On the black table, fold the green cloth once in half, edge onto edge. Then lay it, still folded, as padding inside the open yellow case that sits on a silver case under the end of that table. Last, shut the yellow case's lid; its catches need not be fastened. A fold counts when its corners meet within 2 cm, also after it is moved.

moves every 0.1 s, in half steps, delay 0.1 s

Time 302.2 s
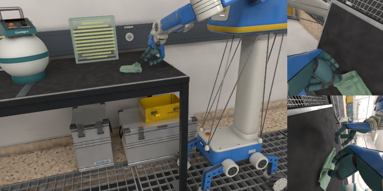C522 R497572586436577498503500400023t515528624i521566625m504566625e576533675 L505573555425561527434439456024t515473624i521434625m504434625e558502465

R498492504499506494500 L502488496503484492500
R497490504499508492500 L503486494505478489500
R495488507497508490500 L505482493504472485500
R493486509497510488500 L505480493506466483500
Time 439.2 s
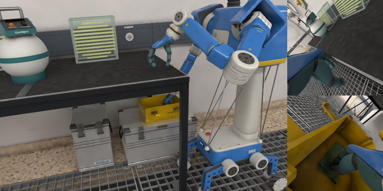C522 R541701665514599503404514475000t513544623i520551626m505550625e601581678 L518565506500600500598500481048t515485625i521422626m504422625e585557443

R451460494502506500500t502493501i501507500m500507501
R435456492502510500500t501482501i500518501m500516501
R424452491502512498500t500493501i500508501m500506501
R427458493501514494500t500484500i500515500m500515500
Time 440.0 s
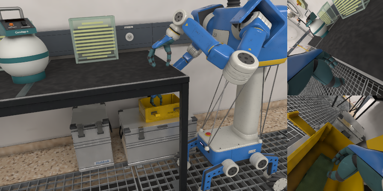C522 R518688662521598502403521491043t515518625i521576626m504576625e595583675 L518565506500600500598500481048t515485625i521422626m504422625e585557443

hold
hold
hold
R506494499500506502500
R510492499500512504500
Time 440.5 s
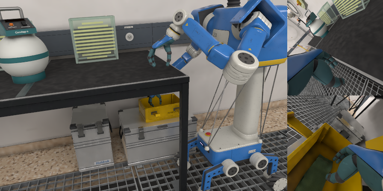C522 R517688662521598502403521492048t515515625i521578626m504578625e595584675 L518565506500600500598500481048t515485625i521422626m504422625e585557443

R516488498501518506500
R522484497499524506500i500501500
R524480499499530508500
R528480499501534510500
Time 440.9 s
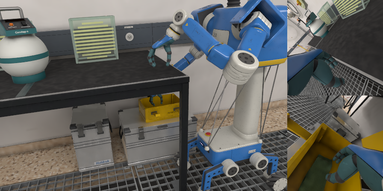C522 R520685662517598499402517506048t515515625i521578626m504578625e604587672 L518565506500600500598500481048t515485625i521422626m504422625e585557443

R528480499501536510500
R528480499501536510500m500501500
R528480499501536510500
R528480499501536510500
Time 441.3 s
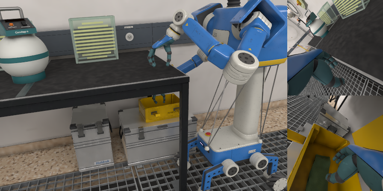C522 R525682662510599496405510531049t515515625i521579626m504579625e618592663 L518565506500600500598500481048t515485625i521422626m504422625e585557443

R526482499501532510500
R522484499501528508500
R516488500501520506500
R512490501500514504500
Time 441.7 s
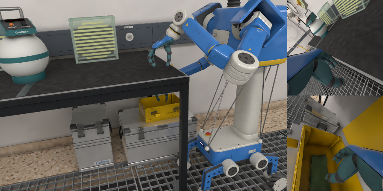C522 R530679661503600495414505551049t515515625i521579626m504579625e627596654 L518565506500600500598500481048t515485625i521422626m504422625e585557443

hold
hold
hold
hold
hold
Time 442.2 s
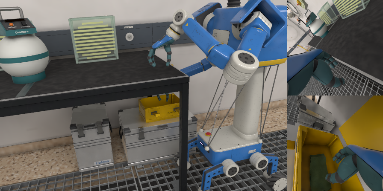C522 R531678662501600495416504554049t515515625i521579626m504579625e628596653 L518565506500600500598500481048t515485625i521422626m504422625e585557443

R500506496500494502500
R497514494502488502500t500501500i500499500m500499500
R495526491502480502500
R495534489502472502500
R494542487502466502500t500501500i500499500m500499500
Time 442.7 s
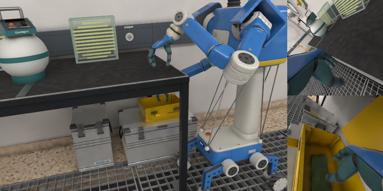C522 R530682660501600496411502545048t515515625i521578626m504578625e625596655 L518565506500600501598500481048t515485625i521422626m504422625e585557443

R492544487504464502500
R492542487504466502500t501505499i500496499m500498499
R497538488502470502500t500501500i500499500m500499500
R497534492502476502500
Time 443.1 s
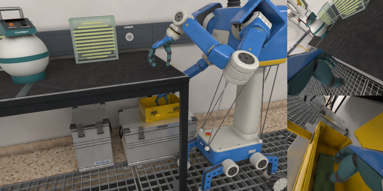C522 R528692658500600499402500522043t515518624i521576625m504577625e618595660 L518565506500600500598500481048t515485625i521422626m504422625e585557443

R500534498502482502500
R500536498500484502500
R502538500498484502500
R500536500500486502500
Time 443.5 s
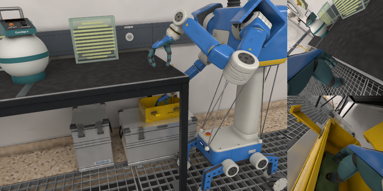C522 R528700657499600500400499508045t515517625i521577626m504577625e612595661 L518565506500600500598500481048t515485625i521422626m504422625e585557443

R500530500500488502500
R502516500
hold
hold
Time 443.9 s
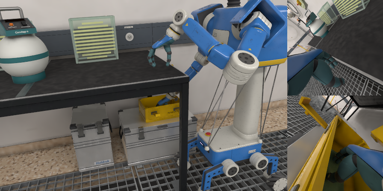C522 R528705657498600500400498502045t515517625i521577626m504577625e608596661 L518565506500600500598500481048t515485625i521422626m504422625e585557443

hold
R500500500
R500504500
R500506498
R500506500
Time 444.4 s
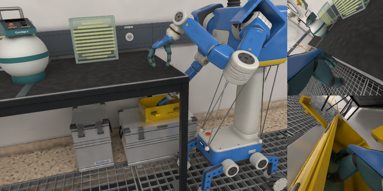C522 R528706657498600500400498502045t515517625i521577626m504577625e607596660 L518565506500600500598500481048t515485625i521422626m504422625e585557443

R502504500
R502504500t501501500
hold
hold
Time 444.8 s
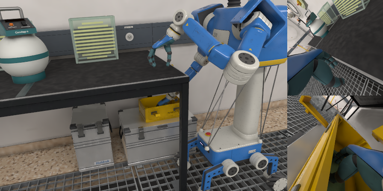C522 R528706657499600500400499502045t514516624i521577626m504577625e606596660 L518565506500600501598500481048t515485625i521422626m504422625e585557443

R504502500t501499500i500502500m500502500
R506502499
R508502501t502495500i500505500m500504500
R510502501t502494500
R510502501t502490500i500505500m500505500
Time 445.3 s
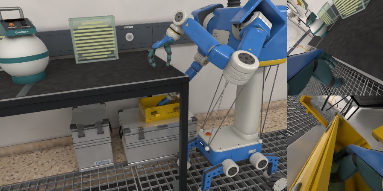C522 R528706657498600500400498502049t515516624i521580626m504580625e607596660 L518565506500600501598500481048t515485625i521422626m504422625e585557443

R510502499t501491500
R510502499t500489500i500505500m500506500
R510502501t500491500m500504500
R510502501t500490499i500505500m500505500
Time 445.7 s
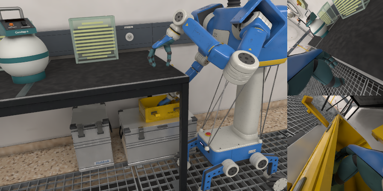C522 R529706657498600500400498502064t516506624i521585626m504585625e608596660 L518565506500600501598500481048t515485625i521422626m504422625e585557443

R510502501t500492499
R510502499t500492499i500505500m500505500
R512502499m500505500
R512502501t499493500i500505500m500508500
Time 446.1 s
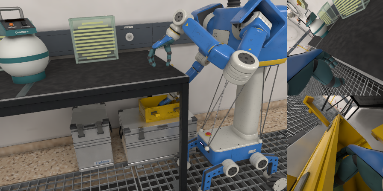C522 R531706657498600500400498502077t516498624i521590626m504589625e610596660 L518565506500600501598500481048t515485625i521422626m504422625e585557443

R510502501m500508500
R510502501t500493500i500505500m500510500
R510502499m500508500
R510502499t500494499i500505500m500509500
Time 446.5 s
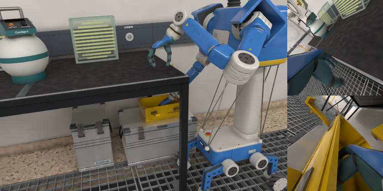C522 R532707657498600500400498502090t515492624i521596626m504599625e611596660 L518565506500600501598500481048t515485625i521422626m504422625e585557443

R510502499
R510502501t501494498i500505499m500508499
R510502501i500504499
R510502501t501493497i500507498m501507499
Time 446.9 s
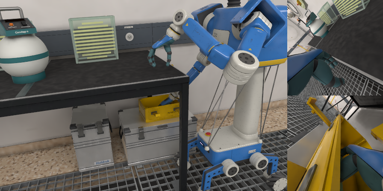C522 R533707657498600500400498502096t515488623i521601625m504607625e612596659 L518565506500600501598500481048t515485625i521422626m504422625e585557443

R510502501t501495498i500506498m501504499
hold
R506500499t501499500i500501500m500499500
R504500500t501500500i500499501
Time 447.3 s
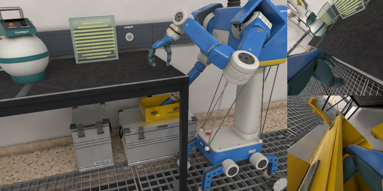C522 R535707657498600500400498502096t515484621i521607623m505611624e613596659 L518565506500600501598500481048t515485625i521422626m504422625e585557443

Rt501502500i500498501m500498501
Rt500503501i500498501m499497501
Rt500505501
Rt500506502m499496501
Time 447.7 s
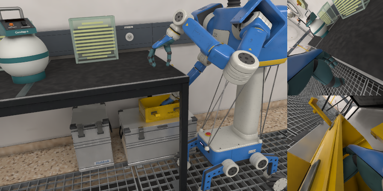C522 R535707657498600500400498502096t516486622i521606624m504609625e613596659 L518565506500600501598500481048t515485625i521422626m504422625e585557443

R502492500t500507502m500496501
R502480500t500507502m500496501
R498470504t500508502i500498501m500495500
R497462506500498498500t500501501m500498500
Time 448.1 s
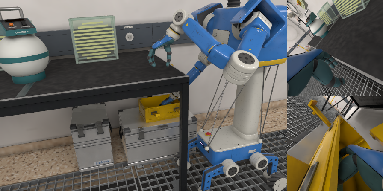C522 R535704657498600500400498502096t516494624i521605625m504604626e615595661 L518565506500600500598500481048t515485625i521422626m504422625e585557443

R487454512499492492500t499507501i500489501m500490500
R476446519500486486500t499505501i500497501m500499500
R465444526500486480500t500512501i500496501m500499500 L500498500
R457448525501488476500t500506499i500493499m500492499
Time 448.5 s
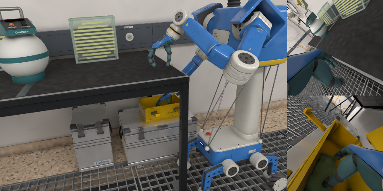C522 R531694660507600500400507494084t515500626i521599626m504600626e606584675 L518565506500600500598500481048t515485625i521422626m504422625e585557443

R458458521501494476500t500506499i500491499m500489500
R467470514502498482500t500506499i500493499m500488500
R481482508501500488500t500509499i500490499m500488500
Rt500503500i500497500m500499500
